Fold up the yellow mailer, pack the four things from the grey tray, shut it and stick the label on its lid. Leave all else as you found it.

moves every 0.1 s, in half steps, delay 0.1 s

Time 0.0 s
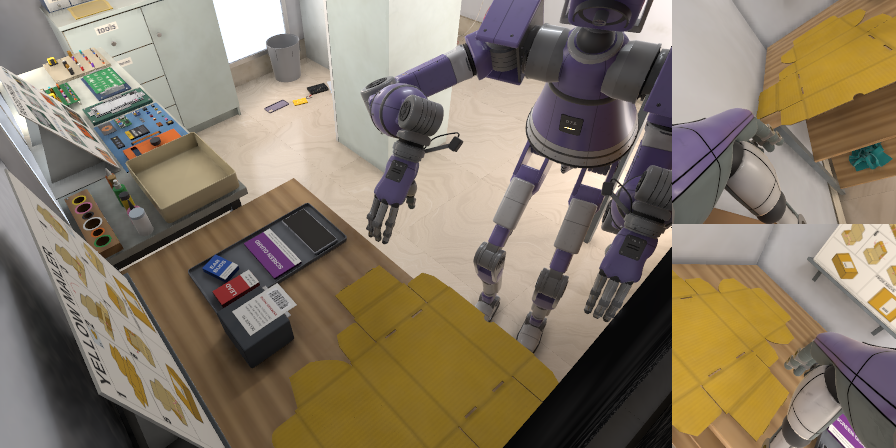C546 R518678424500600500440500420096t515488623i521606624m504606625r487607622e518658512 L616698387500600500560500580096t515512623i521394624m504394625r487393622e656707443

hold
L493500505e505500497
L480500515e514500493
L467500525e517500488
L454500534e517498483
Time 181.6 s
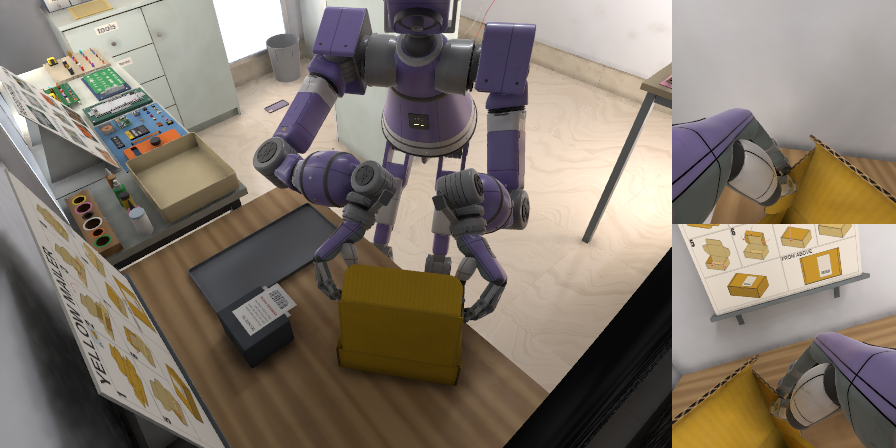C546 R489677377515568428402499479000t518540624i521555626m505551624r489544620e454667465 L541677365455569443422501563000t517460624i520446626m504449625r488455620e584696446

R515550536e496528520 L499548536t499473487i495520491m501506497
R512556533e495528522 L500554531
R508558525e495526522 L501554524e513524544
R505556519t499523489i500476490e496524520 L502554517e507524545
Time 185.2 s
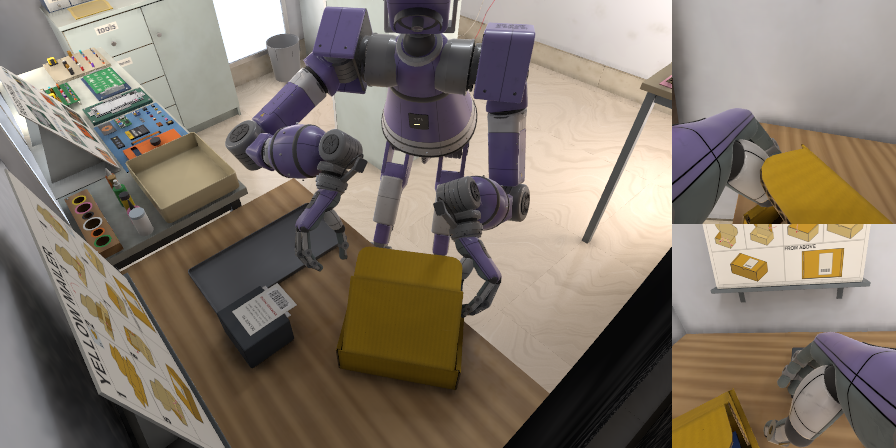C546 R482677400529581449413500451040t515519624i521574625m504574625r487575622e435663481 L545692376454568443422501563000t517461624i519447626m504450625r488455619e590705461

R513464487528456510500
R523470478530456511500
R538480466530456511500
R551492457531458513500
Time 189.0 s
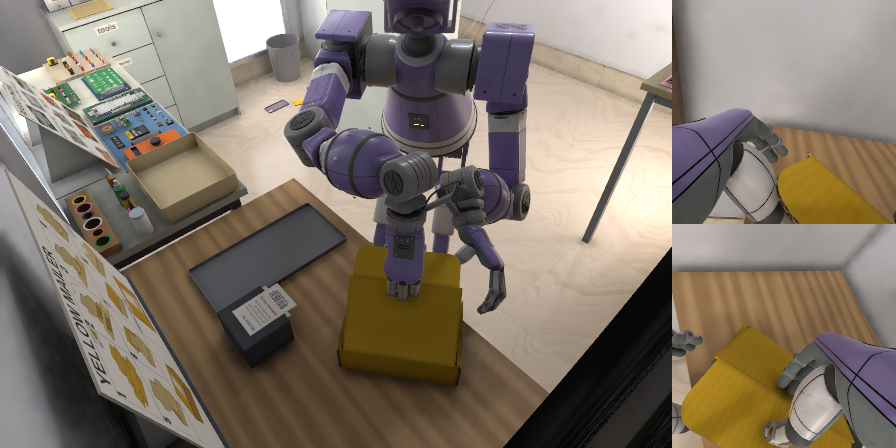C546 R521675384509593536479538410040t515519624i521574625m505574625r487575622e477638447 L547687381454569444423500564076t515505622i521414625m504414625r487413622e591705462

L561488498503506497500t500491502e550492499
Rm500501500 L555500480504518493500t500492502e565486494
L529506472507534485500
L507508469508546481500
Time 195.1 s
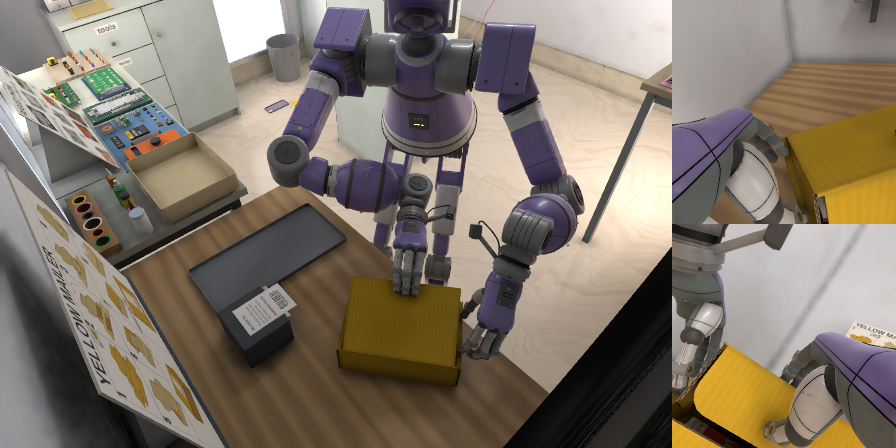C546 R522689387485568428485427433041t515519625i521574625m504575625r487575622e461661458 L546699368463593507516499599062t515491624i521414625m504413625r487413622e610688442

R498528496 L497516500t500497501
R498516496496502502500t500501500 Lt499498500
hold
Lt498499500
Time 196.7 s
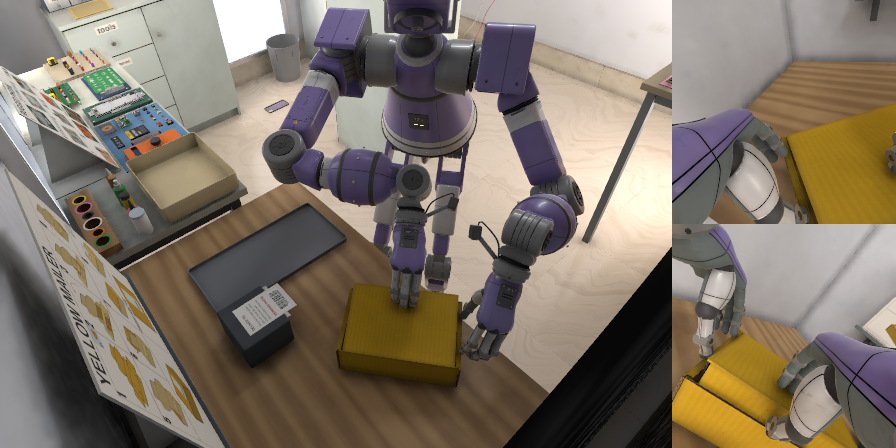C546 R522696389494597476479475405038t515522624i521574626m504577626r487572622e460656456 L546700368463593508516498599062t515491624i521415626m504413625r487413622e610688441

R500526500529502493500t500498500i500499499m500495499e509496495 Li501498500
R498518499519500495500
hold
Lt498502500
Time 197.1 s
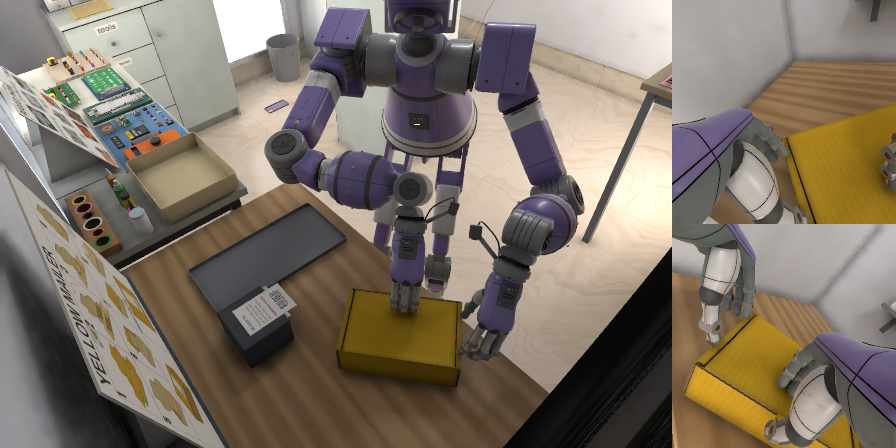C546 R522700390499600493479493403039t515519624i521575625m504573625r487575622e462655455 L546700368463593507516498599064t514493624i521414626m504413625r487413622e610688442

hold
Rm500501500 Lt499502500
hold
Rt500502500m500499500r500498500 Lt499500500m500502500r500502500
R498486499t500505500i500494500m500496500r500495500 L506500502t501494500i500506499m500507500r500507500
R498464499i500490500 L517482501500498500500t501488500i500510500m500512500r500512500
R488442493500492500500t500505500m500496500r500495500 L526460500i499511500m500512500r500512500
R476432485500480500500t500504500i500496500m500496500r500495500 L529446503496498499500t500489500i500512500m500512500r500512500
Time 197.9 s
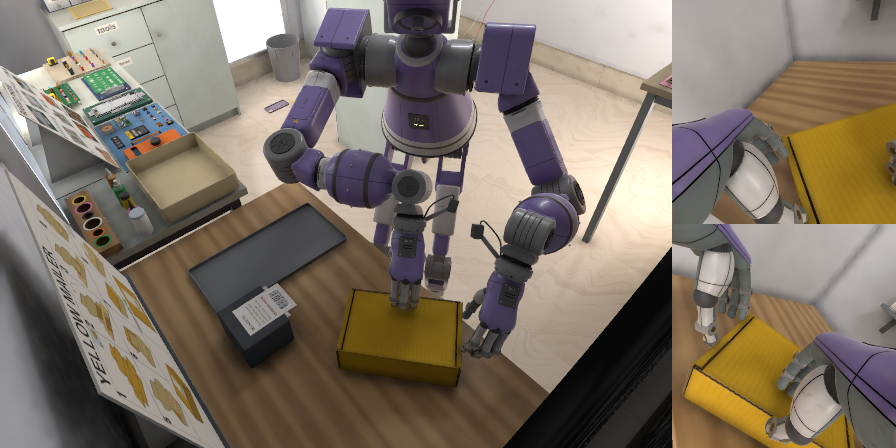C546 R522697390499600493479493403031t515523624i521569625m504570625r487571622e462654455 L547698368463593508516498599053t515488624i521419625m504420625r487420622e611687442

R462440479502470501500t500504500i500498500r500495500 L498452519487504500500t500490500i500511500m500505500r500506500
R458450476502464501500t500501500i500501501m500501501e455464517 L458468538479512503500t500492500i500506500m500505500r500505500
R452456473502462501500t501509498i500495499m500499500e455466520 L430480554473516504500t500497500i500504500m500504500
R453458475500462500500t500502500i500499500m500498500 L419488560469518503500t500498499i500503499m500502499
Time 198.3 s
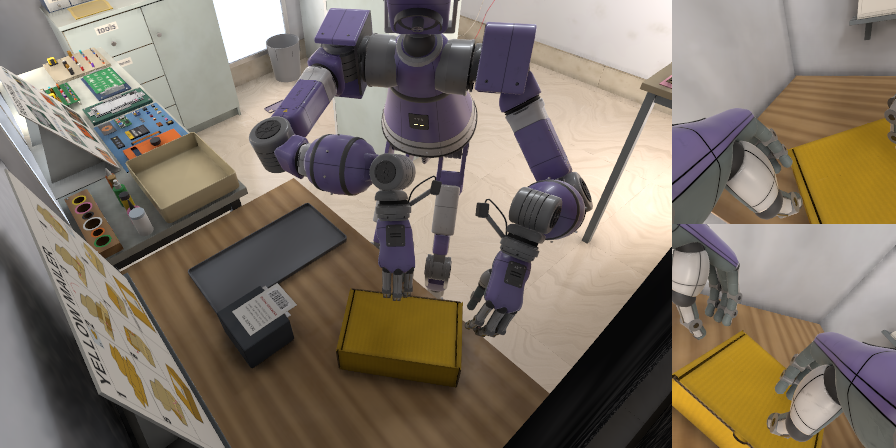C546 R515684386499600494499494400024t515527624i521565625m504567625r487565622e454646457 L547689372462593501519507598029t515475625i521432626m504430625r487431622e613686442

R452458473501460498500t501509498i500495499m500497499 L415490562468520505500t501487497i500509498m500504499
R452458473503460500500t499497501i500502501m500499500 L414492561469520506500t500498500i500501500m500501500
R452458473502460501500t499498501m500499501 L415492559471520504500t501493498i500504499m500502500
R453458475502460501500t499496501 L416494561469520503500t499506501i500496501m500499501
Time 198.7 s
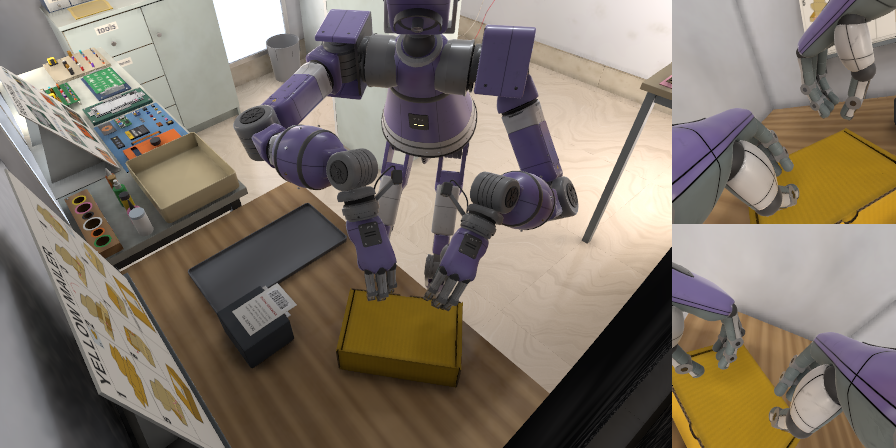C546 R505675381501600495527495404015t516533623i521562625m504565625r487565622e448641460 L529686384459590485531530590016t516467623i521438624m504435625r487433622e609693447

R453458475500462500500i500501500 L416494561469518503500
R453460475500462500500 L414494561469518506500
R453460475502460501500 L416492558469520506500
R453458475502460501500 L418494559469520503500
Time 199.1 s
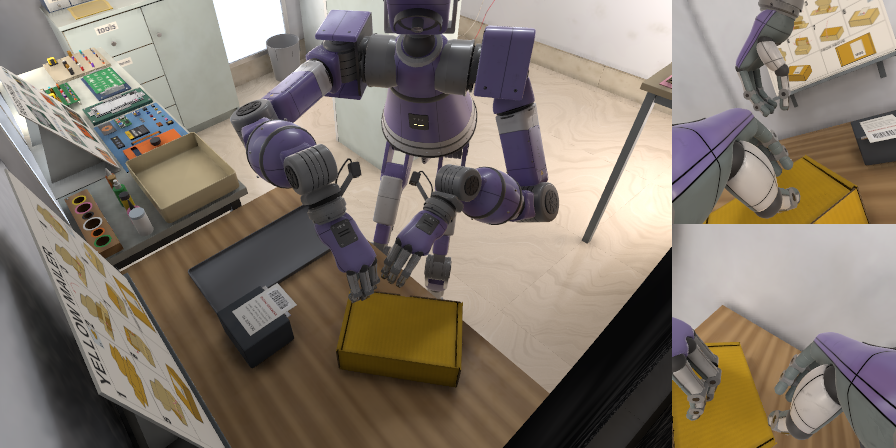C546 R495666375502600497553496415020t515530624i521564626m504564626r487565622e448637460 L511684396454584471542550576023t515472624i521434625m504434625r487433622e601699453

R459464477502464501500 L419494558469520503500
R464468478500470503500 L416494558471520504500e462514521
R477482487500482503500 L415506549470518509500e464516528
R491494495499492502500 L415520537466516513500e465520539
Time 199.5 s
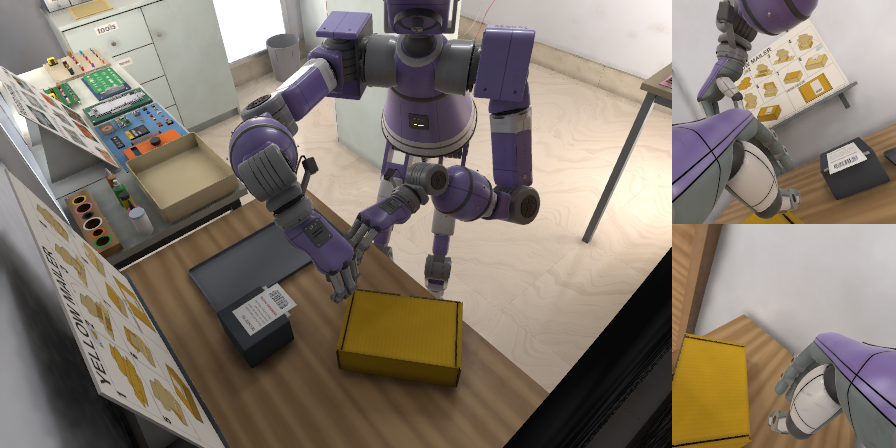C546 R486657370502600498574497433020t515530624i521564626m504564626r487565622e457631454 L492682409446574459550566555024t515473624i521434625m504434625r487433622e592703457

L423544512468510520500e466526557
R500500500500500500500 L435566485471504526500
L449570471481502523500
R500500500 L454564468487502515500
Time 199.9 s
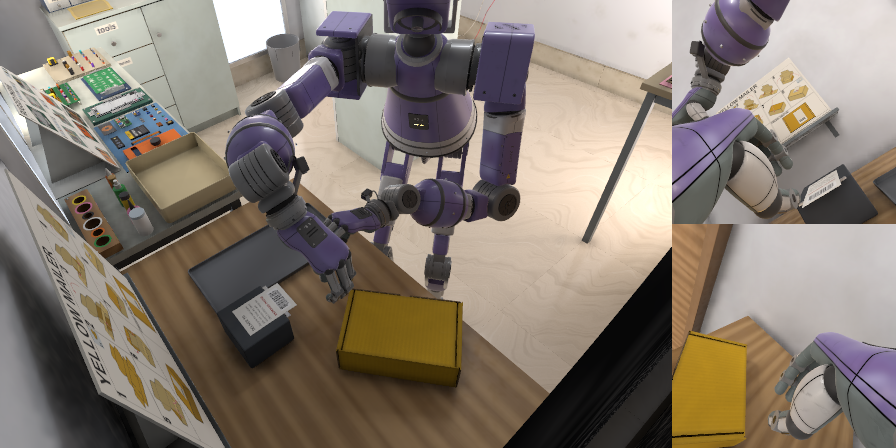C546 R485657369502600498576497435020t515530624i521564626m504564626r487565622e458629454 L475690411435555448543583534024t515473624i521434625m504434625r487433622e583708469

L461546468494500508500
L465532474
L478516482
L491506492
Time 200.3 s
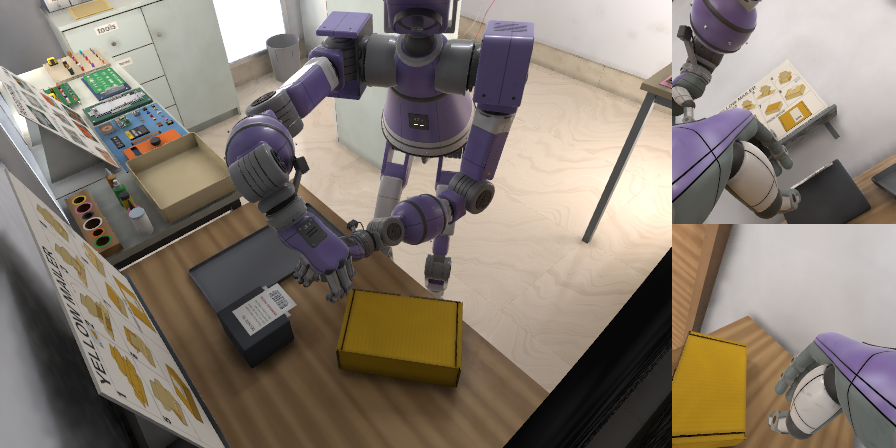C546 R485657369502600498576497435020t515530624i521564626m504564626r487565622e458629454 L466700405431547446538588529024t515473624i521434625m504434625r487433622e571709477

hold
hold
L492502494
L485504487
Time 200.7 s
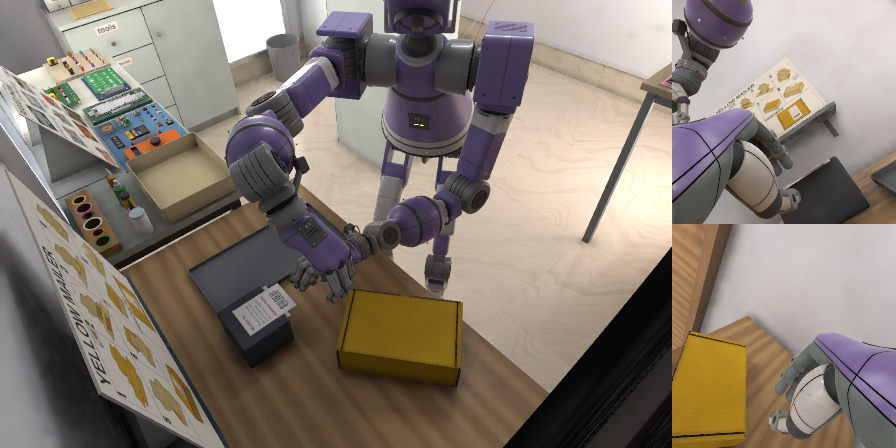C546 R485657369502600498576497435020t515530624i521564626m504564626r487565622e458629454 L465701404431547446538588529024t515473624i521434625m504434625r487433622e569709477

L480504483
L477504481
L477504481
L480502483
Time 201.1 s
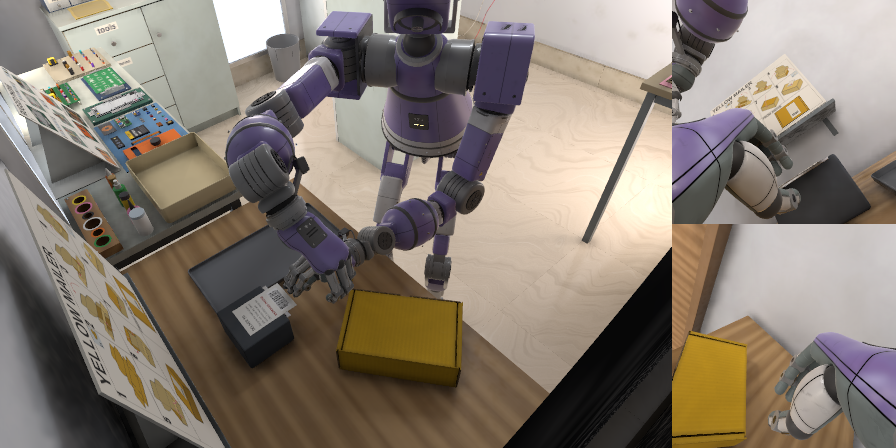C546 R485657369502600498576498435020t515530624i521564626m504564626r487565622e458629454 L461702400431547446538588529024t515473624i521434625m504434625r487433622e564707475

L483500486
L485498490
L489500494
L497500497
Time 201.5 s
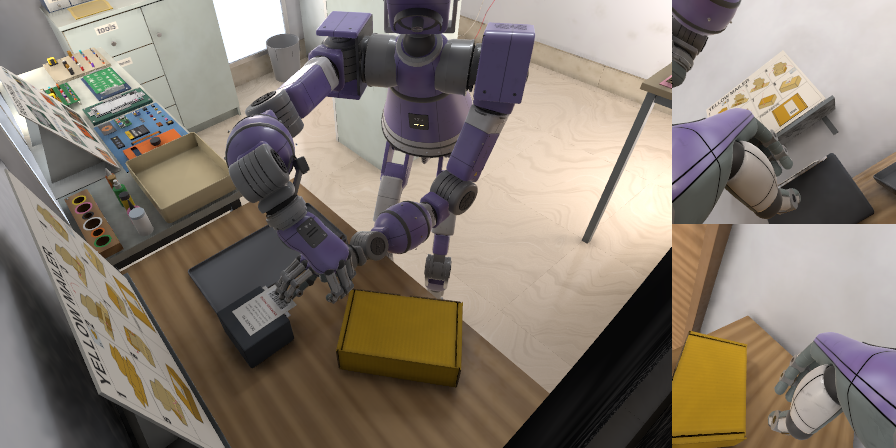C546 R485657369502600498576498435020t515530624i521564626m504564626r487565622e458629454 L457702397431547446537588529024t515473624i521434625m504434625r487433622e559705473

hold
hold
Lt500498501i500503500m500503500r500504500
Lt500496501i500505500m500505500r500506500
Lt500495500i500505500m500505500r500506500
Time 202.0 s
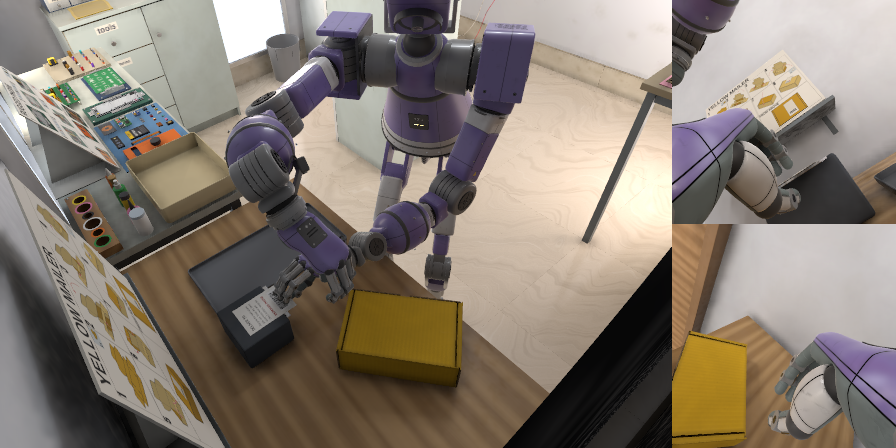C546 R485657369502600498576497435020t515530624i521564626m504564626r487565622e458629454 L456702397431547446538588529023t515472624i521435625m504434626r487433622e559705473

Lt500494500i500505500m500506500r500506500
Lt500494500i500505500m500506500r500506500
Li500505500m500506500r500506500
Lt500495500i500505500m500506500r500506500
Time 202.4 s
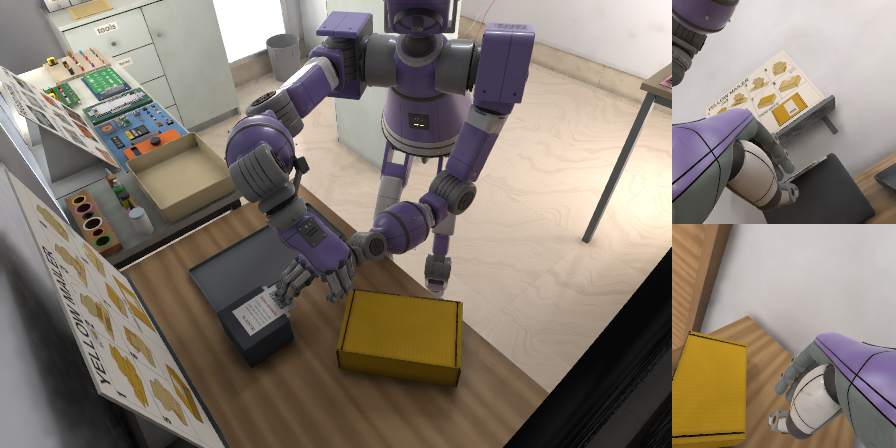C546 R485657369502600498576497435020t515530624i521564626m504564626r487565622e458629454 L456702397431547446538588529010t515466625i521441626m504441626r487441622e559705473

Lt500494500i500506500m500506500r500506500
L500498500t500494500i500506500m500501500
L502492501t501494498i500503499m500503499r500505499
L503482503t502482492i499509495m500506496r501504498
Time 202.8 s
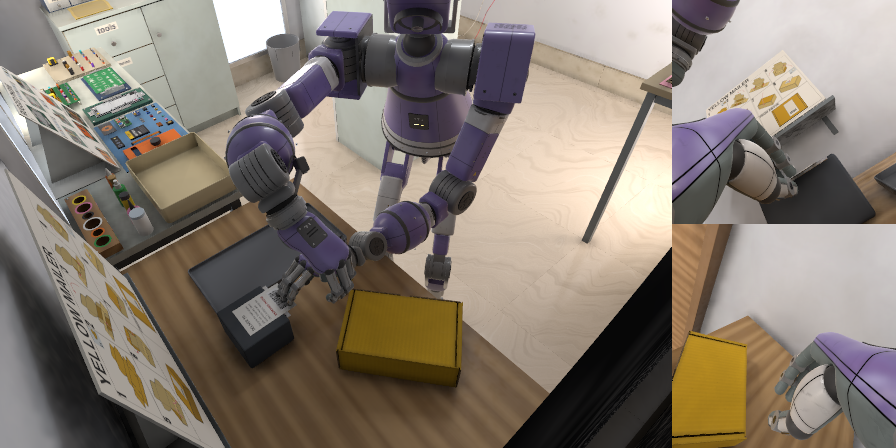C546 R485657370502600498576497435020t515530624i521564626m504564626r487565622e458629454 L456702397431547446537588529002t515463626i521446626m504446627r487448622e559705473

L508474506t503473487i498515492m501510495r501505498
L512468510t504472486i498516491m501509495r501506497e531504479
L518458512i499518491m501510495r501504498e541502466
L518450512t504476488e544496456
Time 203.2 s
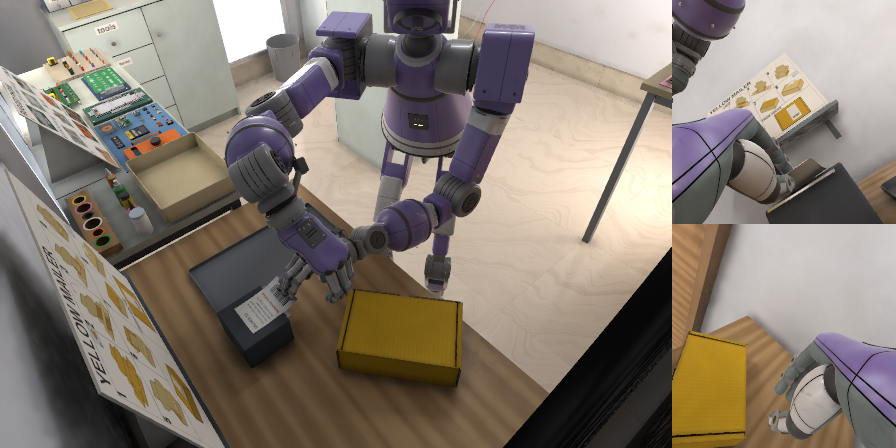C546 R485657369502600498576497435020t515530624i521564626m504564626r487565622e458629454 L458697398431547446538588529000t514457623i519447625m504448625r488451621e563705470

L520446517t504477489e543494457
L524442518e540492461
L532436524e542490462
L539434525e542490467
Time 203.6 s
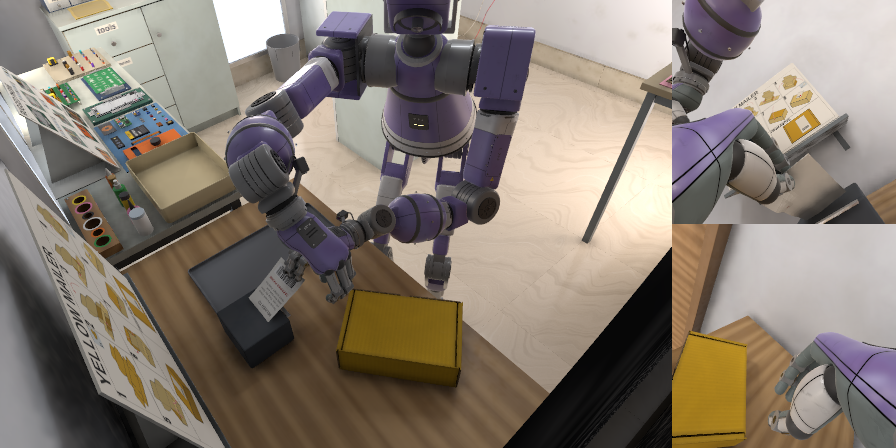C546 R485657369502600498576497435020t515530624i521564626m504564626r487565622e458629454 L462685402431547446537588529000t515457623i519447625m504448625r488454620e572704461

L551440514499492502500e536496481
L562450500499482502500e530502499
L571470480500472500500e520510519
L570490465500466500500e510516532
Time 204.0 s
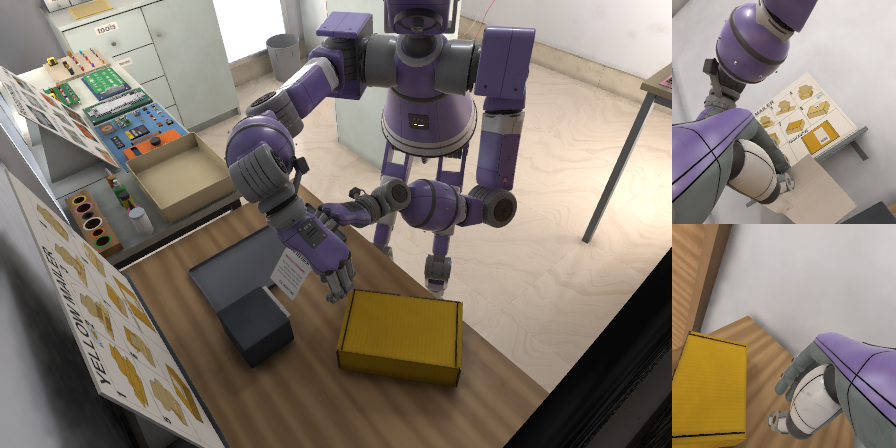C546 R485657369502600498576497435020t515530624i521564626m504564626r487565622e458629454 L473673404434547441535588531000t515457623i519447625m504448625r488454620e580703457

R500502500 L570500456500464500500e511512522
L568502455500464500500e521500497
L568502455500464500500e522494489
L568502455500464500500e514498499
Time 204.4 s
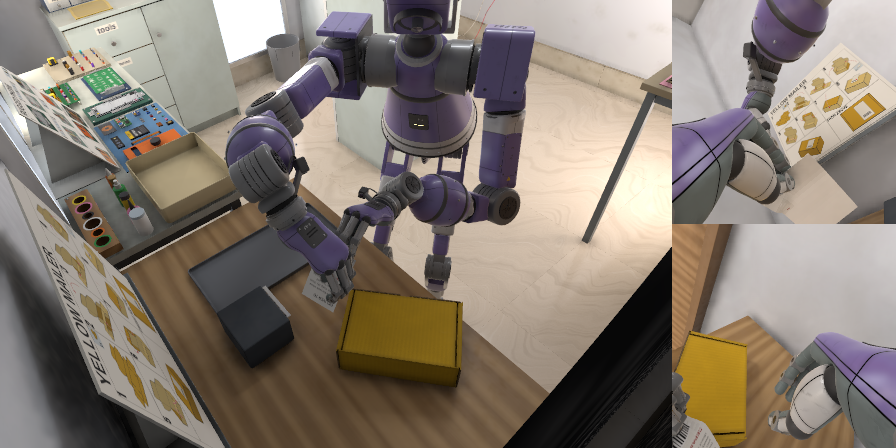C546 R485657370502600498576497435020t515530624i521564626m504564626r487565622e458629454 L489671395451547427526588539000t515457623i519447625m504448625r488454620e584705460

L570502456500464500500t502477489i500519491e515496491
L567502457498464499500e512496489
L557502462498468499500e503498497
L547502468500474500500i497516492
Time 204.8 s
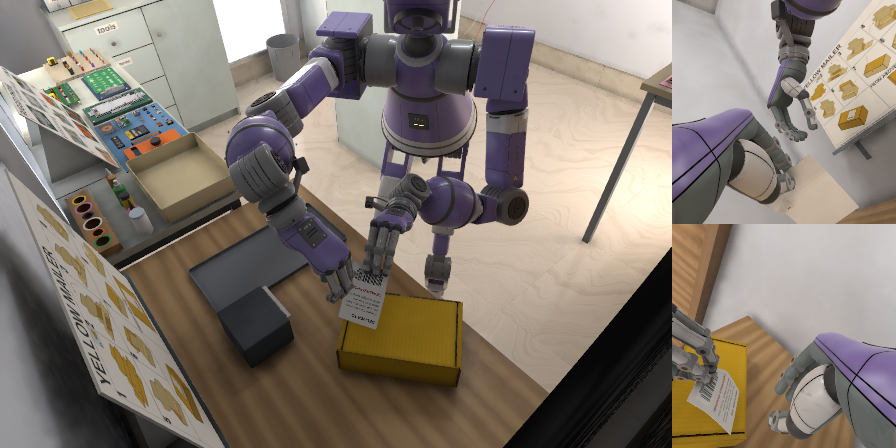C546 R485657370502600498576497435020t515530624i521564626m504564626r487565622e458629454 L505672386471547416515588544000t516457623i522448625m504447626r488454620e587704458

L524502483
L507500495500496500500
Li493512495m500512494
L500500500
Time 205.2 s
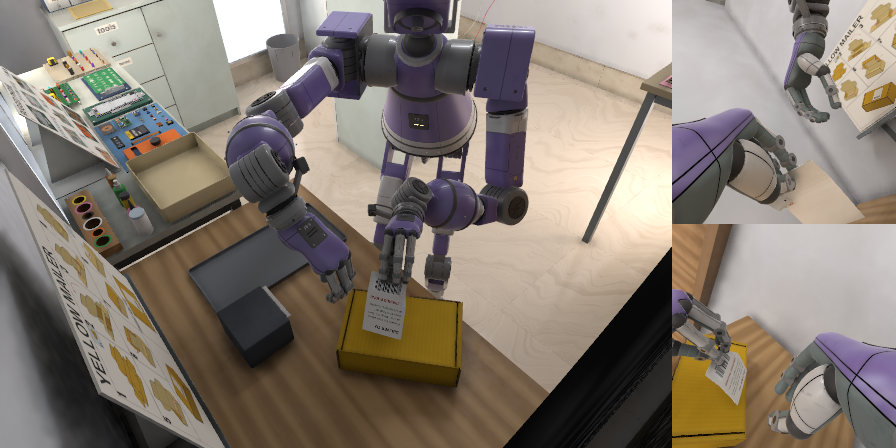C546 R485657369502600498576497435020t515530624i521564626m504564626r487565622e458629454 L511672381481547414510588546000t515457623i527450624m504446626r488454620e587704459

R502502501 L500502500500498500500
R505518504 L498512499500494500500t505477490i497517492e494500501
R508536506 L497524497500490500500e493500499
R511550509 L497532497500486500500e492498494
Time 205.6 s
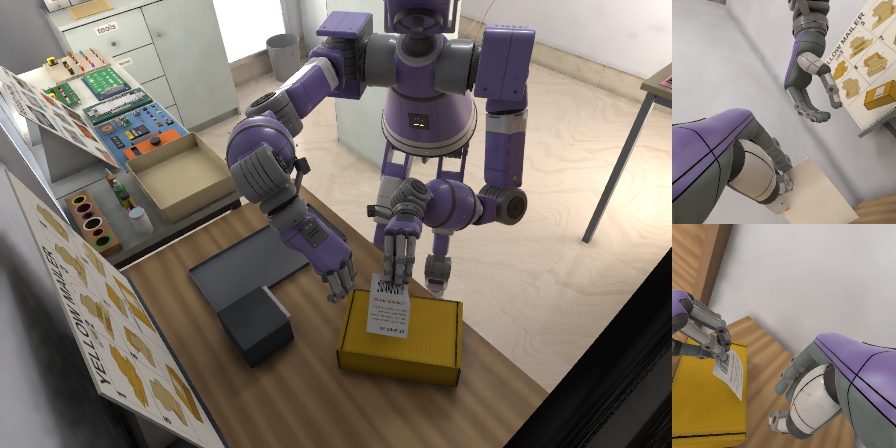C546 R486658370502600498576498435020t515530624i521564626m504564626r487565622e458630454 L512673381483547413509588546000t513457623i522448625m502447626r488454620e586704459

R514554511 L500534497500486500500e495496491
R515558513 L500530497500490500500e499498494
R515558513 L500526500
R515556510 L502524507
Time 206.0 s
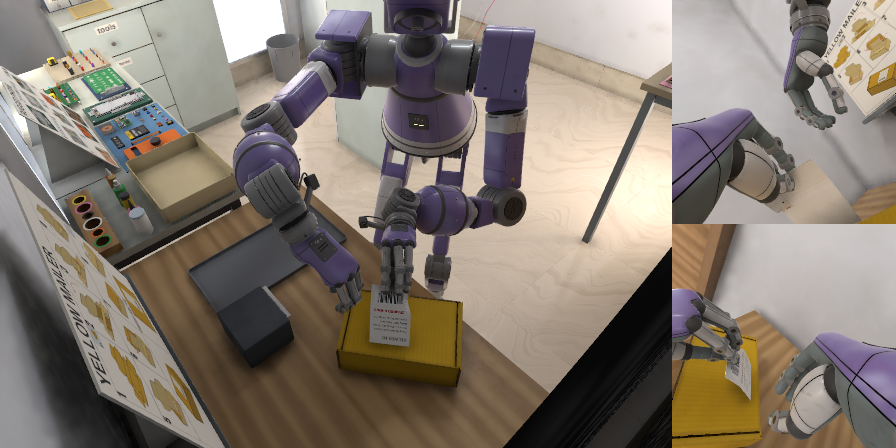C546 R489669372502600498576498435020t515530624i521564626m504564626r487565622e453638456 L512680380491547412505589546000t514457624i525449625m502447626r488454620e585704458

R514552509 L503526515t505476489m503512493
R512548510e490522510 L505528519
R512542507 L505530519
R519536502 L505532519
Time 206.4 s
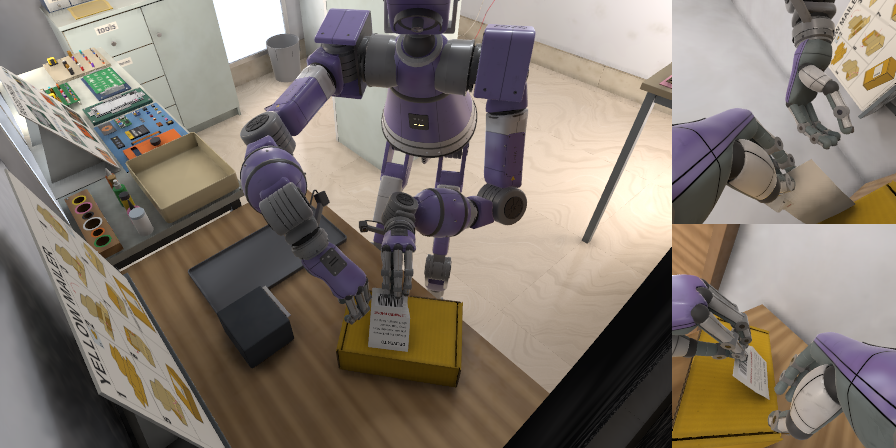C546 R492681374502600498576498435020t515530624i521564626m504564626r487565622e451645458 L512685383491547412504588546000t515457624i525449625m506447626r488454620e587705461

R529528496 L503532518
R533518491 L504526514
R532512490 L502522510i495517491
R519504492 L502512504
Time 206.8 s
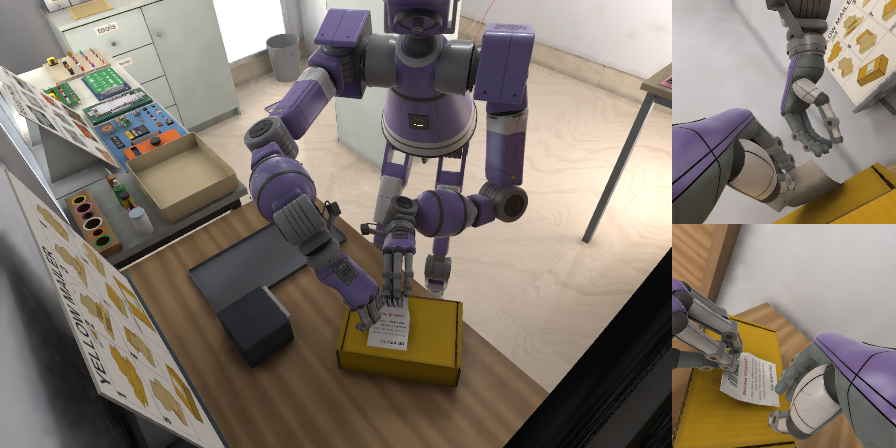C546 R497687374502600499576498435020t515530624i521564626m504564626r487565622e454648457 L513692387491547412504588547000t515457624i525449625m506447626r488454620e589707465

hold
L500500500t508476489i500516492
R500500500
R503502500
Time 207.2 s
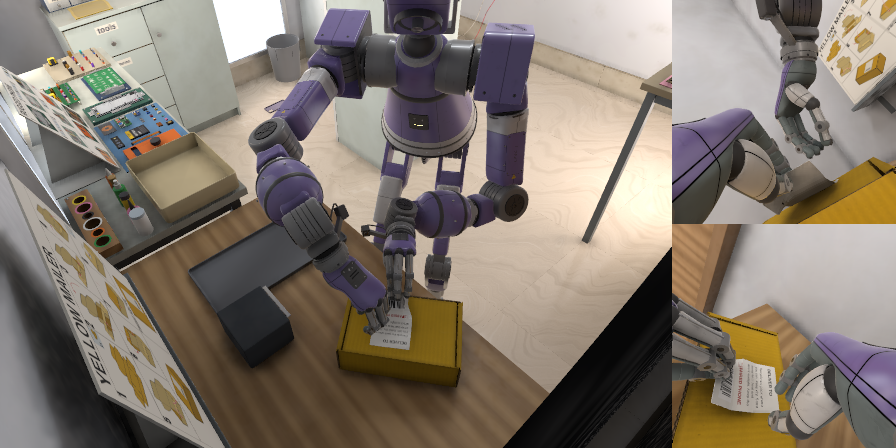C546 R500688373502600498576498435020t515530624i521564626m504564626r487565622e456648456 L513693388491547412504588546000t512457623i519449625m506447626r488454620e589707465

R515504497
R528506492
R539508488
R543510489 L500500497t509476489m499513493
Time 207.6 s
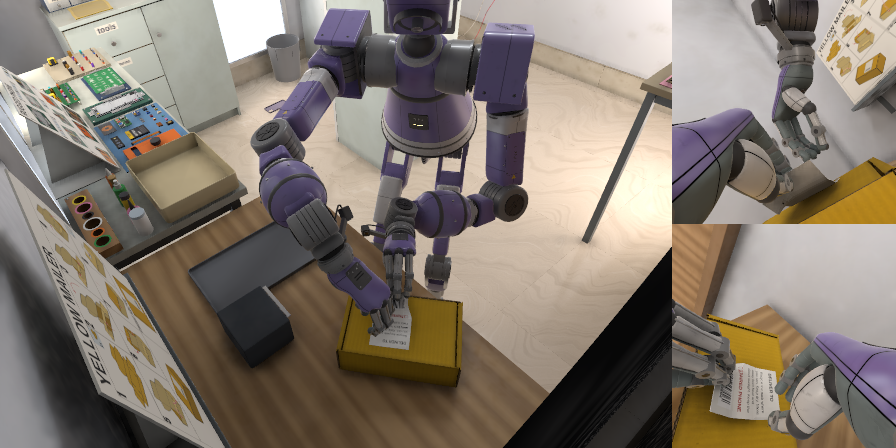C546 R502688372502600498576498435020t515530624i521564626m504564626r487565622e458648455 L513693388491547412504588547000t513457623i519449625m506447626r488454620e589707465

R533518491
R522526492 L498500496
R509534495 L498500496m496514491
R501536498 L499500494
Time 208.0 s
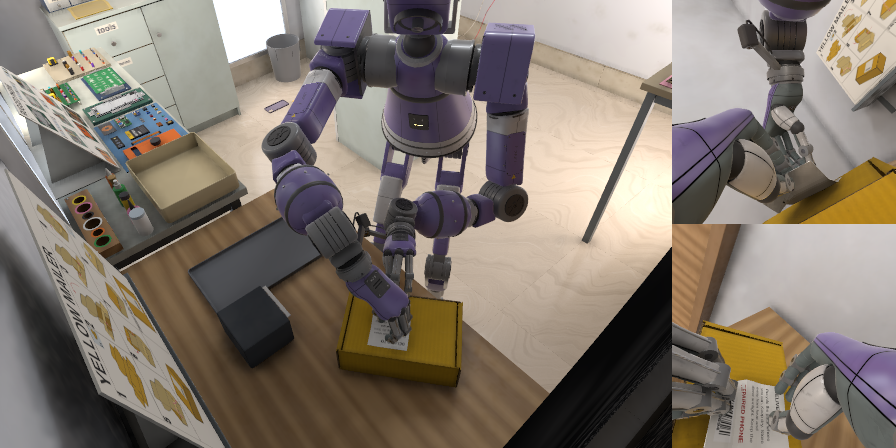C546 R510692370502600499576498435020t515530624i521564626m504564626r487565622e463650453 L513693387491547412504588547000t514458624i520449625m509447626r488454620e589707465

R500534500 L499500494
R500530500 L498500496t509476488m498514492
R500518500
Lt510476488m500512493
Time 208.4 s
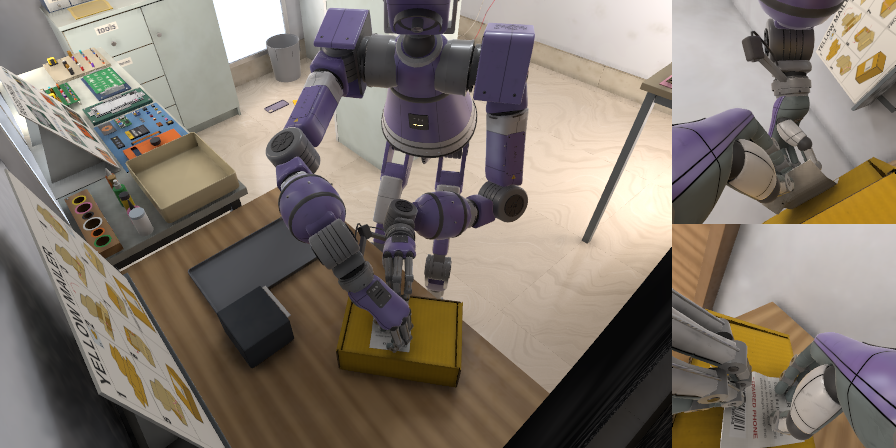C546 R510698369502600498576497435019t514531624i521564626m504564626r487565622e465653453 L513693386491547412504588547000t513458624i519449625m505448625r488454620e589707465

Rt502497501 Lt510475488m503508495
Rt503497501
Lm499512493
R499512502t503496502 L500500497t509476489m501511494
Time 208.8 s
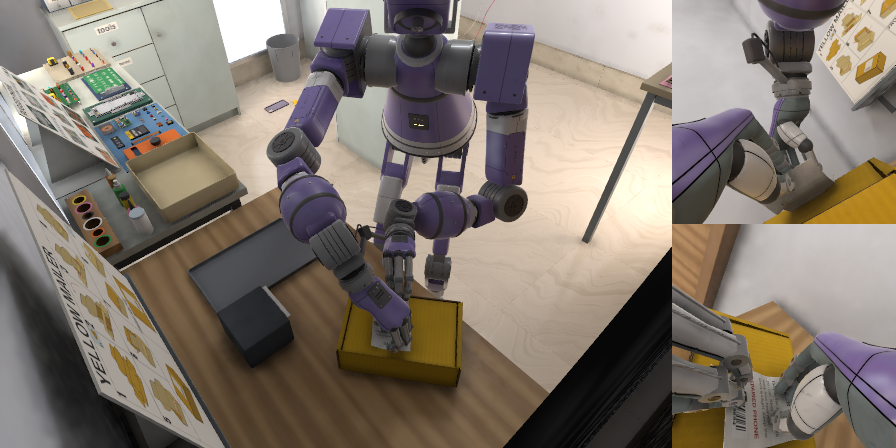C546 R510699369502600498576497435018t513531624i521564626m504564626r487565622e465653453 L513693386491547412504588547000t515458623i519449625m504448625r488454620e589707465

Rt504495502 Lt509476489m502509495
hold
Lt504487495i500509496m500505498
Rt505494502 Lt499500500i500501500m499501500
